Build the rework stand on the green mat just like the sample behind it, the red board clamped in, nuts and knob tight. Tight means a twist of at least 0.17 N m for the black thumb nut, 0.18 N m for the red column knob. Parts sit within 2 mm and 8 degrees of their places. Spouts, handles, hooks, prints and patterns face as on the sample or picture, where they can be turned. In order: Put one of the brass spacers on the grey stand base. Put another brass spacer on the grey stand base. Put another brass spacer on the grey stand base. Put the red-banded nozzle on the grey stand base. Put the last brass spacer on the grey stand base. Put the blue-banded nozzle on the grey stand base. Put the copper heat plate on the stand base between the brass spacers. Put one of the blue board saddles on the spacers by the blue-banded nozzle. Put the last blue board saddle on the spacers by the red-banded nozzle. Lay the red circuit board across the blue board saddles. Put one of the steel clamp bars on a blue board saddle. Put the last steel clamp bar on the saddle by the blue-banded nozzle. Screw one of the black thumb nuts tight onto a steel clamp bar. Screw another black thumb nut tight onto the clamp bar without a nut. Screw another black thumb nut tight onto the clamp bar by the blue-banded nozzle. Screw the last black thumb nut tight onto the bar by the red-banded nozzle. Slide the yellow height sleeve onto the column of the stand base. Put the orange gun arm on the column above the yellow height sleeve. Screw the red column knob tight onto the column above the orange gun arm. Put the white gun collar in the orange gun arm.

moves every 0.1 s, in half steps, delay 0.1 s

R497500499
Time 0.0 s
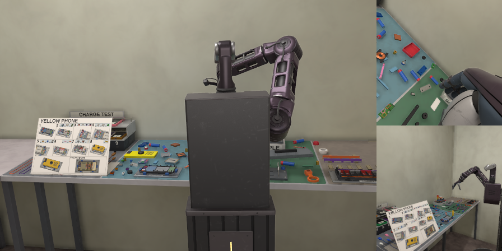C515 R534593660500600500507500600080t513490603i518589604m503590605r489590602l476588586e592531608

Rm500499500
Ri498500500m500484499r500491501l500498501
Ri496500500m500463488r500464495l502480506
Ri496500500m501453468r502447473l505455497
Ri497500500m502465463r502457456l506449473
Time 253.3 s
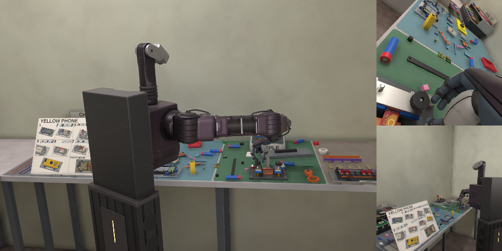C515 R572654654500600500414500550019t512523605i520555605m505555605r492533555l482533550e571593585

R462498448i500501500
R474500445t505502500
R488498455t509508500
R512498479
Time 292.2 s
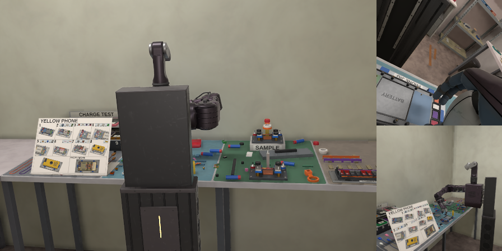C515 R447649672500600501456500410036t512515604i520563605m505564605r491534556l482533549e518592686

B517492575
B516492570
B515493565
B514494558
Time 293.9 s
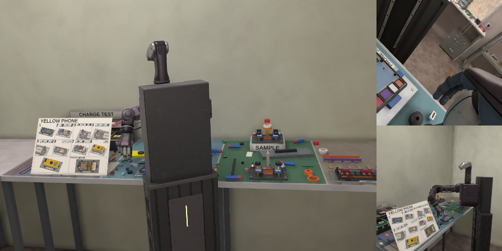C515 R424652669500600500492500400036t512515604i520563605m505564605r491534556l482533549e484595709

R497542495
R499524498
R499508498
hold
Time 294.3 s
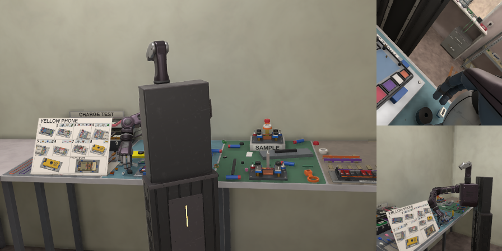C515 R423659669500600500492500400036t512515604i520563605m505564605r491534556l482533549e484598708

hold
hold
R499506498
R499512498
R499522498
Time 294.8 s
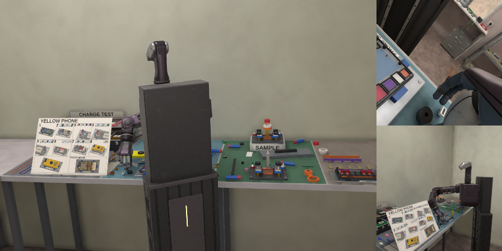C515 R423660668500600500492500400036t512515604i520563605m505564605r491534556l482533549e484599708

R499526498e498512497
R500522500e496506498
R502514499
R501506497
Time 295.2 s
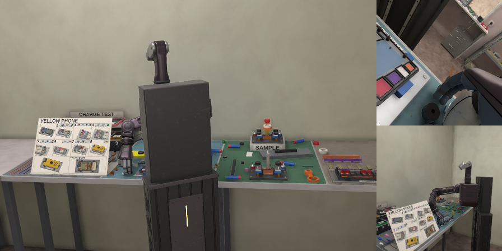C515 R423665669500600500492500400036t512515604i520563605m505564605r491534556l482533549e483601708

hold
R499500498
hold
Rt500505500i500495500m500495500l501499501
hold
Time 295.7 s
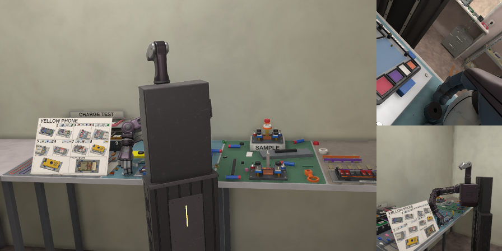C515 R423665668500600500492500400034t512516604i520562605m505563605r491534556l482533550e483601708

R500500500i500495500m500495500
Rt500504500i500495500m500495500
hold
Rt500504500
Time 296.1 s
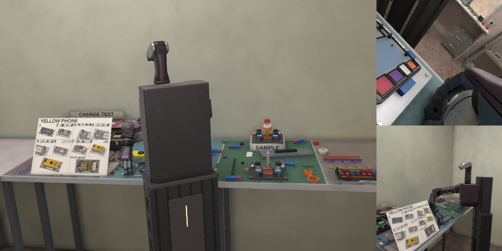C515 R423665669500600500492500400022t512521604i520556606m505556605r491533556l482532550e483601708

Rt501505499i500496499m500497499
Rt501511497i499493498m500495498r500500498l500500498
Rt501514496i499491497m500493497
Rt501511497i499493498m500495498r500500497l501500498
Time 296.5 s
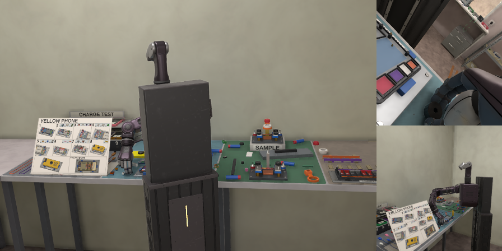C515 R423665669500600500492500400018t513524604i520555605m505554605r492533554l482533549e483601708

Ri499493498l501501498
Rt501509498m500496499r500500498
Rt501508498i499494499r500500498l500500498
R502494499t501507498i499495499m500497499r500500498l500500498
R506474505500504500500t501506498i499496499m500498499r500500498
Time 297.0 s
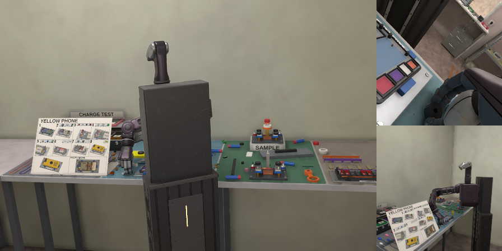C515 R423665669500600500492500400018t512523604i520555605m505554605r492533551l482533546e483601708

R517452517500512500500t501505499m500499500r500501498l500501498
R541448542500520500500t500504499i500497499l500501499
R564456565500528500500t500505499i500496499r500501499e595466525
R574464575499532498500t500506499m500498499r500501499e603466519
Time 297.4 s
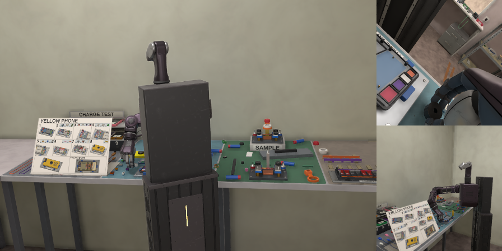C515 R429656675500600500482500402019t512522604i520555605m505554605r492534549l482534544e496595712

R573466574499532498500t501506499
R558472560499528498500
R542478544501522497500
R522490521
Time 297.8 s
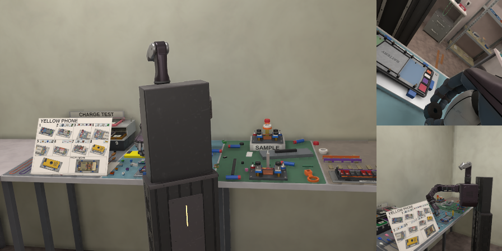C515 R443650690500600500461500408019t512523604i520555605m505554605r492535549l482534544e515590713

R506496505
R499500498500500500500
Rt501505499i499497499m500499500r500500501
Rl500500501
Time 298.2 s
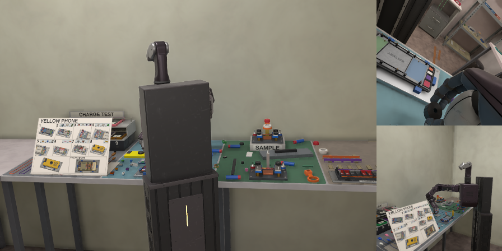C515 R445649692501600500458500409019t513523604i520555605m505554605r492535549l482534544e516590713

B497498494
B492494484
B485489472
Ri500496499m500498499 B479484461
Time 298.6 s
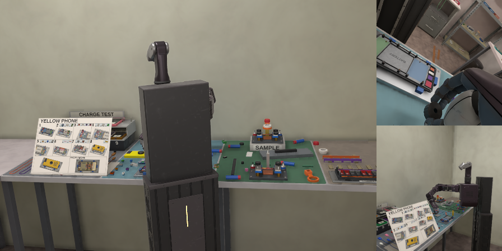C515 R450649691501600500455500411019t513523604i520555605m505554605r492535550l482534545e524590709

Rt500506499 B474480450
Rl500500499 B469477441
Rr500501499 B465475434
B461473428
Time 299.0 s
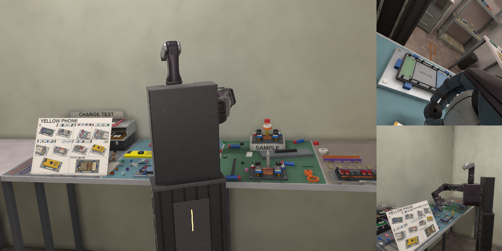C515 R476649686501600500442500419019t512523604i520555605m505554605r492535550l482534545e554590691

B459472424
Rt501505499 B457471420
Rt501504499r500499501l501500501 B457471420
Rm500499500 B457471421
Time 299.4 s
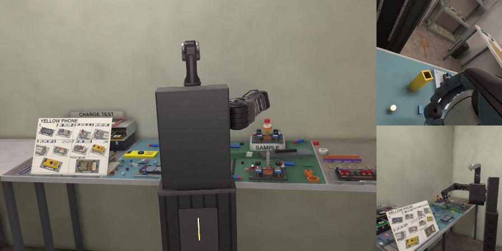C515 R511649671500600500425500434019t512523604i520555605m505554605r492536549l482534544e588590657

Ri499497500 B460472425
B462473429
Rt501505499 B465475434
Rt501504499 B469478442
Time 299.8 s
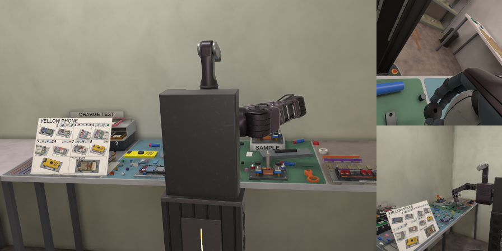C515 R541649650500600500412500452020t513523604i520555606m505555605r492535550l482534545e613590621

Rt500503500r500500501 B475482452
Rt500502500i500497499m500499500l500500501 B481486463
Rt500502500i500498499r500500502l500499502 B487490474
Rt500502499m500501500 B492494485
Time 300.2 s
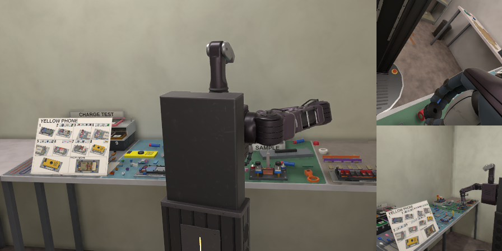C515 R556649633500600500407500464020t513522605i520555606m505554605r492535551l482534546e622590598

Rt500501500r500499502
Rl500500501
Rt501504499m500498499
Rt501506499i499498500r500500499
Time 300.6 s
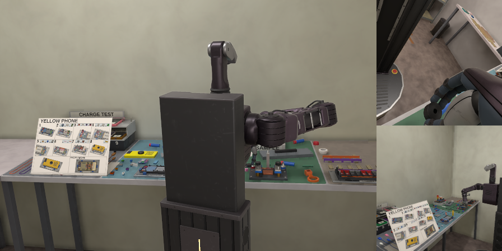C515 R558649632500600499406500466021t512521605i520555605m505555605r492534553l482533547e623590597

Ri499497500m500497500l500500499
Ri499496499m500498500
Rr500501499
Rt500503499i500497499
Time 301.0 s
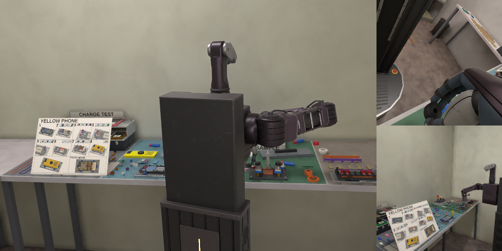C515 R558649631500600500406500466019t513522605i520555606m505554605r492534552l482533547e623590597

Rm500499499
Rt500502500i500498500r500500501
R502498499l501500501
R524496500500508500500
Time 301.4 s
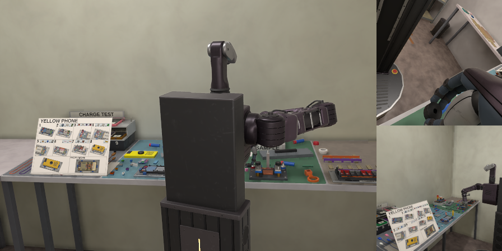C515 R558649631500600499406500466020t512521605i520555606m505554605r492535552l482533547e623590596

R554492501500518500500
R583488501499528498500m500500501r500500501l500500501
R600484501499532498500t500502499e542486434
R604486503499532498500i500499499
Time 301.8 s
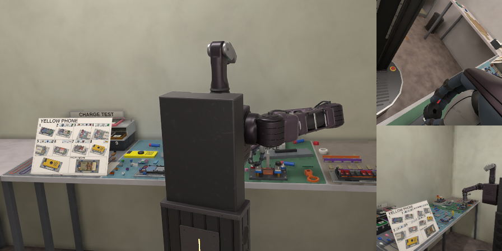C515 R571647632500600499402500480020t512521605i520555606m505554605r492535553l482533548e631589585

R600490504499530498500r500499501
R569508501500522500500l500500501
R534526501500514500500m500499499
R511524502t501504499i499498500
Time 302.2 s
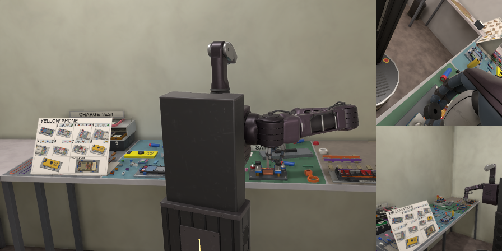C515 R589647633500600499400500499021t512521604i520555605m505554606r492534554l482533549e635590576

Rt501505499i499497500m500498499r499501499l500500499
R497500499t501507499r500500498l500500498
Ri500496499r500500498
Rt500505499r500500498l500500498
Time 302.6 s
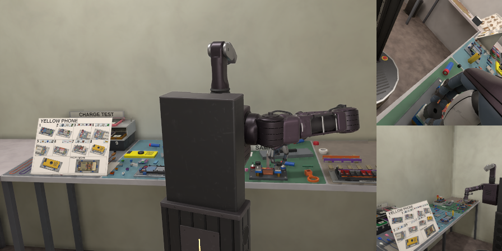C515 R590650633500600498400500500019t513523604i520555606m505554605r492534553l482533548e635591576

Rt500503499
Ri499498500m500499500
R497498499t500502500l501500501
Rr500500501
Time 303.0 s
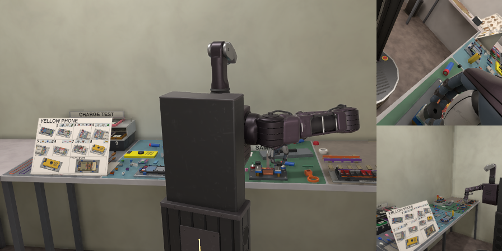C515 R590650633500600498400500500020t513522604i520555606m505554605r492534551l482533546e635591576

Rt500502500i500498499r500500502
Rm500500499l500500501
Rt500502500l500500501
R497500499r500500501l500500501
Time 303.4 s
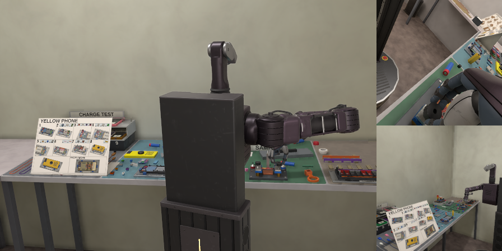C515 R590650633500600498400500500020t512521605i520555606m505554605r492534553l482533548e635591576

R494502499503500498500
R494506499
R497506499
R499508498502500499500
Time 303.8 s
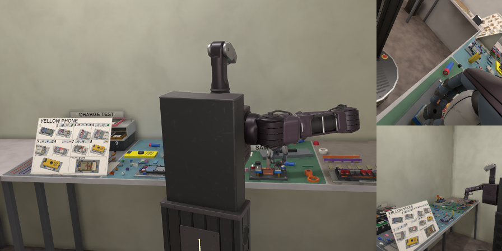C515 R590650633501600500400501500021t512521605i520554605m505554605r492534554l482533548e636591576

R497510499m500500501r500500501l500500501
R497512499
R497510499
hold
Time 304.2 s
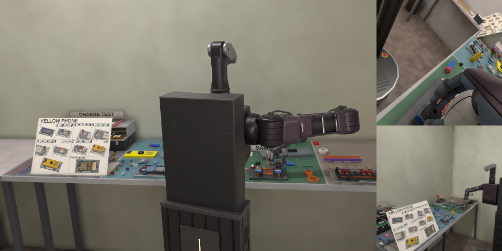C515 R590653633501600500400501500021t512521605i520554605m505555606r492534554l482533549e635592576

hold
R497500499
hold
Ri500499500
R494500492t500501500e502492496
R486502480499500503500t500501500i499500500
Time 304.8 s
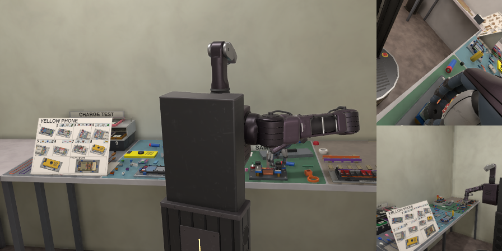C515 R590653632501600500400501500021t512521605i520554605m505555606r492534555l482533549e636592576

R487504467t501499500i500501500m500501500
R501502463
R516500477t500502500i500502500m500502500
R522500504t500502500i500501500m500501500
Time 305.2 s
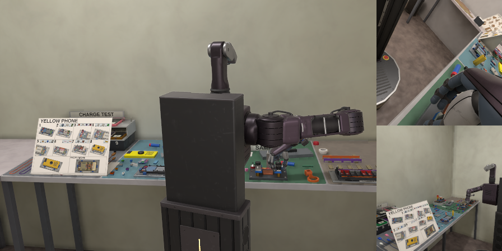C515 R590654626500600500400500500023t512520605i520555605m505556606r492534555l482533549e638592571

R518500534t500502500r500500501
R508498558t500502500l500500501
R499498566t500501499m499496499
R491502557m498491497e480498545
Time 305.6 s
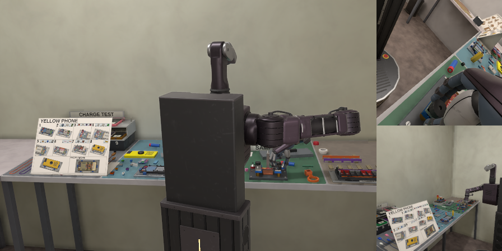C515 R592654635500600500400500500025t512522605i522562606m506559606r492534555l482533550e635593578

R484502533i498492499m499496499
R474500498i499496499m500499500
R476498465i500499499
R485498443t500501500i500501500m500501500
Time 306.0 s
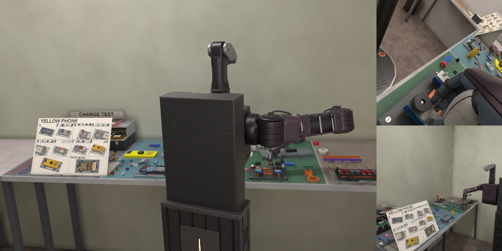C515 R588654636500600500400500500020t512522604i520554605m505555605r492534555l482533550e634593580

R498498438
R509498443t507505500
R516498467t508508500
R521500502t502503500
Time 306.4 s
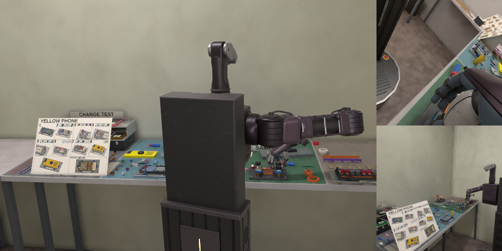C515 R590654626500600501400500501020t513523604i520556605m505556605r492534555l482533550e638592570

R519500535t500501500e491500526
R508500558t499499500e482498549
R499500566
R491502557m499490498
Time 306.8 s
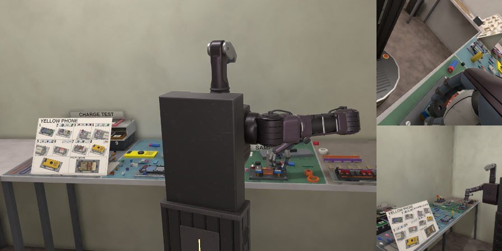C515 R592654635500600500400500500024t513523604i521562606m505558606r492534555l482533550e634592578

R484500533i498492499m500496499
R475500495i499496499m500499500
R475498464i500499500m500501500
R485498443
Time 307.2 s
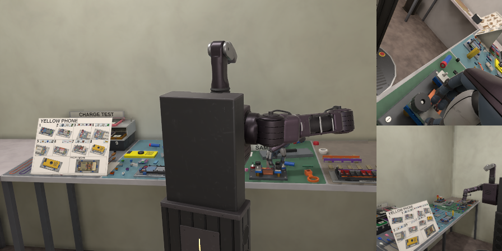C515 R588654636500600500400500500020t512522605i519554605m505555605r492534555l482533550e634593580

R498498438e520490452
R509500443t507505500
R514498468t507508499
R521500505t502503500
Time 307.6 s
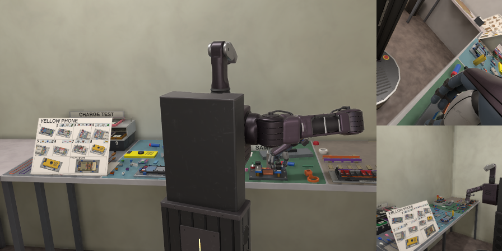C515 R590654626500600501400500500020t513523605i520555605m505556605r492534555l482533550e638591571

R519500535t500501500
R510500556
R499498566t499499500
R491500557m499491498
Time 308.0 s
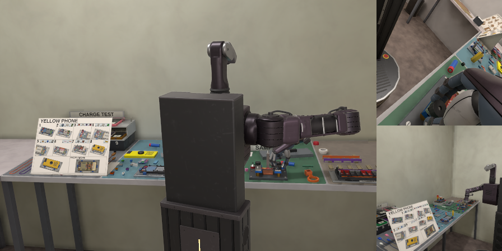C515 R592654635500600500400500500024t513524605i522562607m505558606r492534555l482533550e635593578

R484502533
R476500497i499497499m500499500e497494507
R476498465e511488478
R485498443
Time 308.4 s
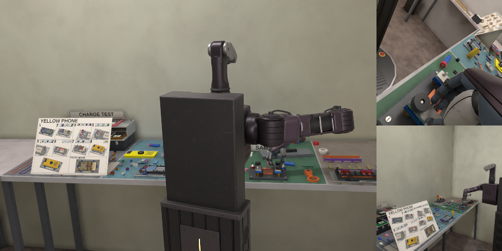C515 R588654636500600500400500500020t513523605i520555605m505555605r492534555l482533550e634592580

R498498438i500501500
R509500443t507505500
R514498468t507508499
R521498505t502503499
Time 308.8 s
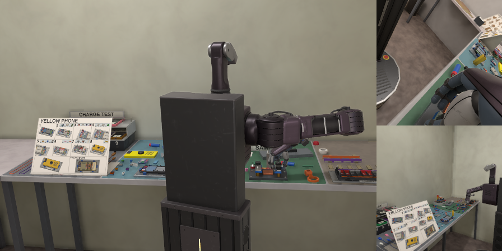C515 R590654626500600501400500500020t513523605i520556605m505555605r492534555l482533550e638592571

R519500535t500501500
R510500556t499499500
R501500565e479500554
R491502557i500498500m498491498
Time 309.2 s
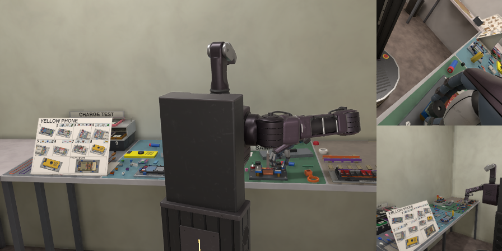C515 R592654635500600500400500500024t513523604i521562606m506558606r492534555l482533550e635593578

R487502541i499492499
Rm500499500
Ri500499500m501501500
Ri500501500
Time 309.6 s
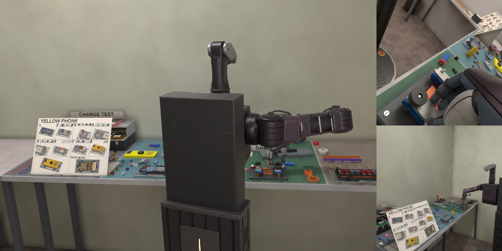C515 R590654640500600500400500500019t513523604i520555605m505555605r492534555l482533550e632593583

R497498499m500501500
R494498495
R484500480
R480500460
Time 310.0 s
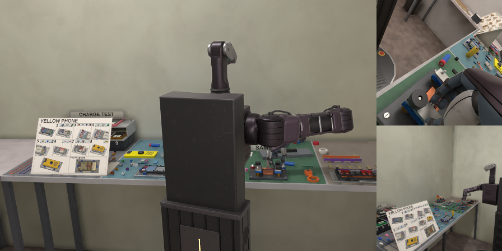C515 R589654639500600500400500500020t513523604i520556605m505556605r492534555l482533550e633592581

R486498444
R497498439
R507500444t507505500e519490450
R516498467t507509500
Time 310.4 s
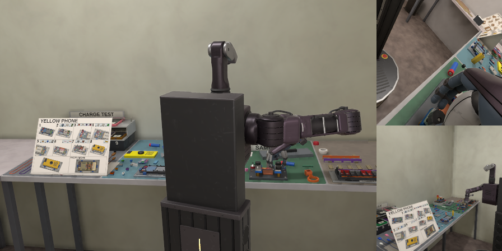C515 R589654627500600501400500500022t512521604i520556605m505556605r492534555l482533550e637591572

R522498504t502503500
R519500535t500501500
R510500556t499499500
R499500566
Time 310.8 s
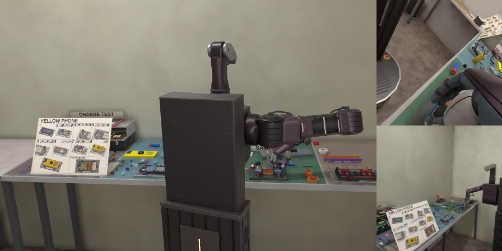C515 R592653632500600500400500500024t513524604i520557606m506564607r492534555l482533550e636592575

R489502558m499490498
R481502532i498492499m500496499
R475500495m500499500
R476498465i500499500m500501500e512490475
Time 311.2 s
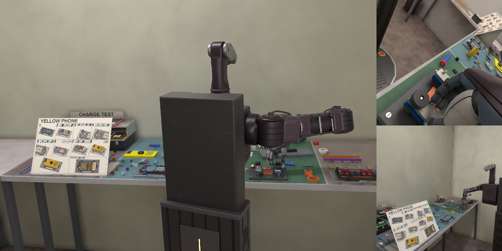C515 R589654639500600500400500500019t513523605i520555605m505555605r492534555l482533550e633593581

R486498444e519488458
R498498438i500501500e521494449
R508500441t507504500e520500448
R515500465t508509499e512496468
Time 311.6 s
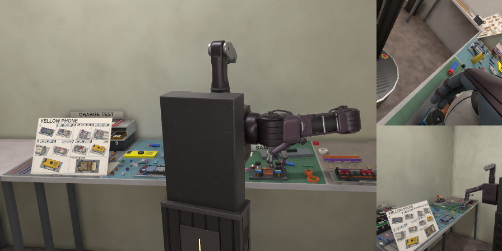C515 R589654627500600500400500500022t511521605i520555605m505556605r492534555l482533550e637591572

R522500504t502503499e503498493
R519500535t500501500
R510500556t499499500
R499498566
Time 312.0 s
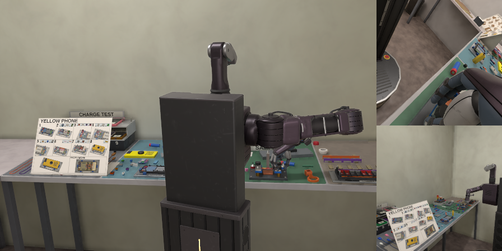C515 R592654632500600500400500500024t513524604i520557606m507563607r492534555l482533550e636592575

R490500560m498491498
R482502534i498492499
R475500495m500499500
R475498464i500499500
